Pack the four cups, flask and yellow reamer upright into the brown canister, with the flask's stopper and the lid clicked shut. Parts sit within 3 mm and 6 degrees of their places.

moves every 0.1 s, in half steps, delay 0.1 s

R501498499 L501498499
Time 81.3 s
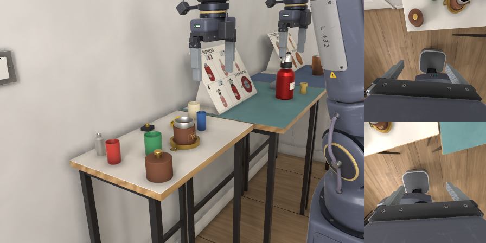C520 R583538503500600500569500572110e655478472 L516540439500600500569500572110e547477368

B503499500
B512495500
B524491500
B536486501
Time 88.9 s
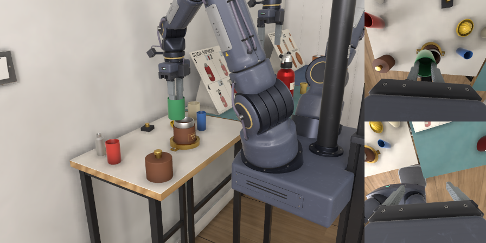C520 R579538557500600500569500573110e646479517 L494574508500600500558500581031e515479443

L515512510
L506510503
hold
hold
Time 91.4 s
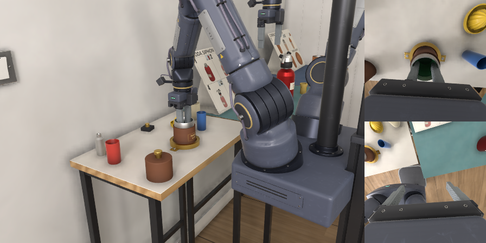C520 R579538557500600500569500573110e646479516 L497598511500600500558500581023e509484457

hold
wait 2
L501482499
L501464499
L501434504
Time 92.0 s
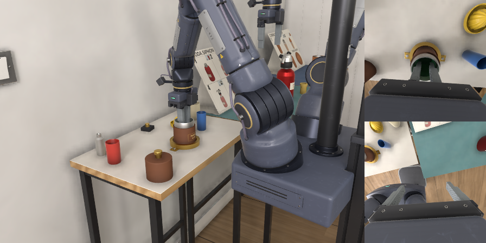C520 R579538557500600500569500573110e646479516 L497596511500600500558500581021e510483455

L503418511500500500492
L508422537
L513448562
L517482587
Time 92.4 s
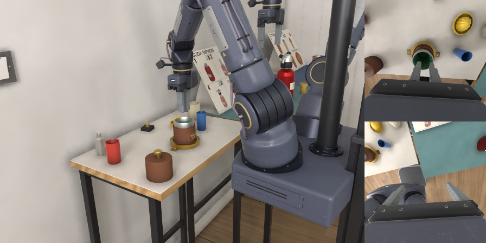C520 R579538557500600500569500573110e646479516 L498581516500600500558500581021e513481453

L518510599
L520524604
L521526602
L520526601
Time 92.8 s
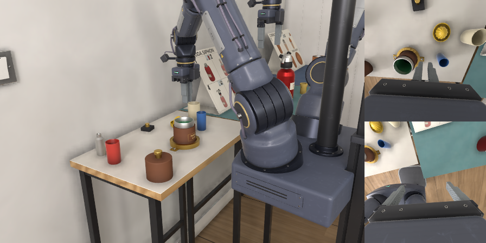C520 R579538557500600500569500573110e646479516 L501583536500600499558500581013e513488471

L520526604
L518526602
L518526602
L518524594
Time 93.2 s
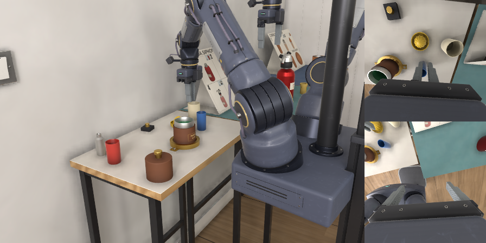C520 R579538557500600500569500573110e646479516 L505589558500600499558500581013e515501489

L516522582
L510520557
L506516538
L504510518
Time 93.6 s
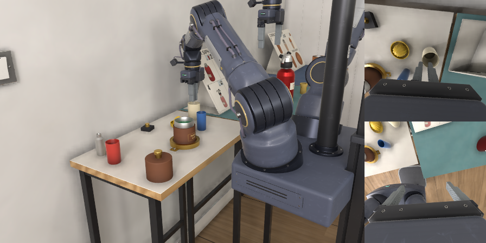C520 R579538557500600500569500573110e646479516 L507594574500600499558500581013e518512500

L501508507
hold
hold
hold
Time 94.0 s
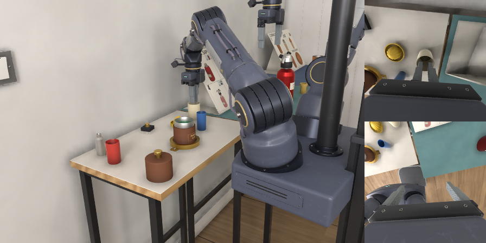C520 R579538557500600500569500573110e646479516 L508595576500600500558500581013e518514501

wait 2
L499498496
hold
L499498496
hold
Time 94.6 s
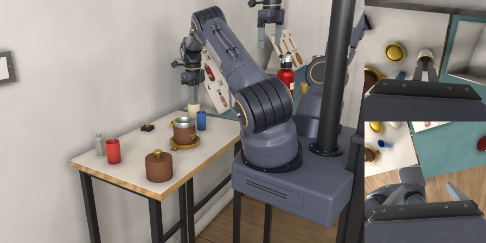C520 R579538557500600500569500573110e646479516 L507595575500600500558500581013e518513501

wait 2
L500502500
L500506500
L500508500
L500508497
L500510497
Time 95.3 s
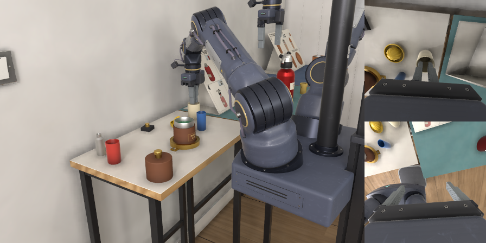C520 R579538557500600500569500573110e646479516 L507596576500600500558500581013e518514502

L500510497
L500510497
L500508497500500500513
hold
